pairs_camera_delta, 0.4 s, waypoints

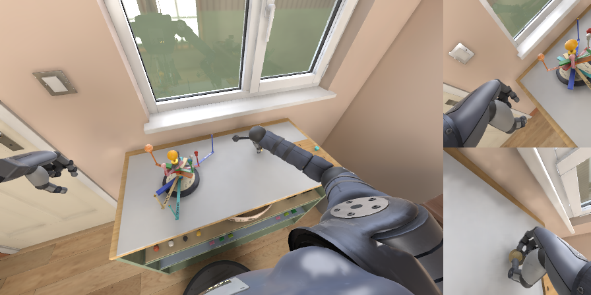R 208 6 818, 28 69 67, 17 -72 67, 10, tips 18 28 107, 18 62 108, 7 44 69, -10 40 61, -21 40 56. L -423 92 405, 0 68 73, 11 73 -68, 20, tips 15 -22 125, 15 -72 126, 6 -43 74, -10 -40 66, -21 -39 60. Base. Head -26 46. Camera 625, 0 -70 -72

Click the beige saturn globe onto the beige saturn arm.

R: position x=-1 y=-4 z=-4 rotation rx=+2.3 ry=-11.9 rz=+10.1 grip=-4 thumb thumb_x=-1 thumb_y=+2 thumb_z=-2 index index_x=+1 index_y=-4 index_z=-2 middle middle_x=+0 middle_y=+1 middle_z=-3 ring ring_x=+0 ring_y=+0 ring_z=-2 little little_x=+0 little_y=+1 little_z=-3 | L: position x=+0 y=+0 z=+0 grip=+1 thumb thumb_x=+0 thumb_y=+1 thumb_z=+0 index index_x=+0 index_y=+0 index_z=+0 middle middle_x=+0 middle_y=+0 middle_z=+0 ring ring_x=+0 ring_y=+0 ring_z=+0 little little_x=+0 little_y=+0 little_z=+0 | head pan=-0.2 tilt=+0.0
